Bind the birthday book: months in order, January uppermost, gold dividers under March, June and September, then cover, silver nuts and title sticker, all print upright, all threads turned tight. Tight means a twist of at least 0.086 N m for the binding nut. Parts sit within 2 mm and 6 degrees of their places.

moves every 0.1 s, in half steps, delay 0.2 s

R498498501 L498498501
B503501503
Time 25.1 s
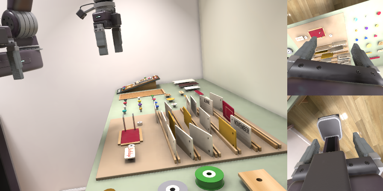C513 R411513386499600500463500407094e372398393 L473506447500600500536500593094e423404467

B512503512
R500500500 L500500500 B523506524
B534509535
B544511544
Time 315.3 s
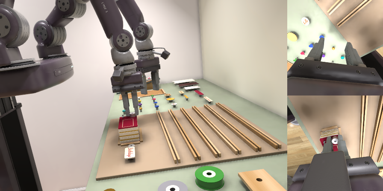C513 R485556423501600500600499492017e457434416 L502549469500600500428500431057e466433479

R498498501501604502500
R498498501501604502500
R498498501502604499500
R498498501502604499500
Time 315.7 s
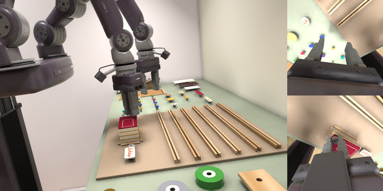C513 R485556423500600499564499423017e457434416 L502549469500600500428500431057e466433479

R498498501502604499500
R498498501502602499500
R498498501502602499500
R498498501502604499500
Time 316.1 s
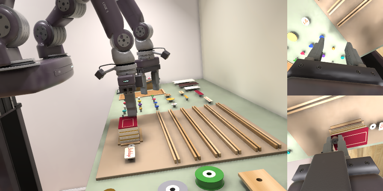C513 R485556423500600499489499401017e457434416 L502549469500600500428500431057e466433479

R498498501503604498500
R498498501503604498500
R498498501502604499500
R498498501502602499500
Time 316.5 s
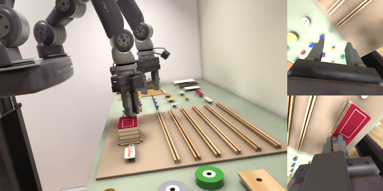C513 R485556423500600499422500438017e457434416 L502549469500600500428500431057e466433479

R498498501502596499500
R498498501502584499500e494504499 Le500500500
R498498501502576499500
R498498501502574499500
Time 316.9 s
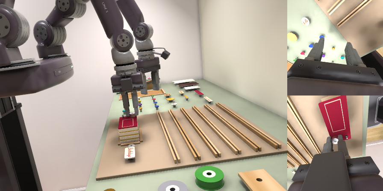C513 R485556423500600500400500510017e457434416 L502549469500600500428500431057e466433479

R498498501500574500500
R498498501500574500500
R498498501500566500500
R498498501500550500500
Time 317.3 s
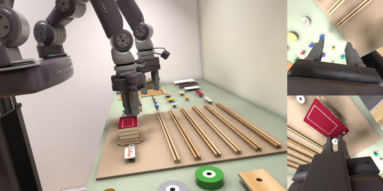C513 R485556423500600500422500562017e457434416 L502549469500600500428500431057e466433479

R498498501500532500510
R498498501499514498507
hold
R498498501500500500500
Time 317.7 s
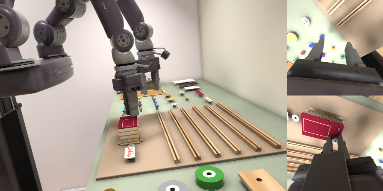C513 R485556423500600500451500587028e457434416 L502549469500600500428500431057e466433479

hold
hold
R497486500
R497474500500494500500
